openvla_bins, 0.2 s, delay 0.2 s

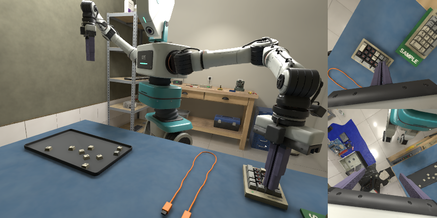R -414 -283 946, -7 97 25, 51 25 -83, 128. L 277 192 436, -7 97 25, 38 25 -89, 3. Camera 316, 8 -97 -25

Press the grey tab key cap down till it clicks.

128 128 128 128 128 128 255 128 132 129 128 128 128 13
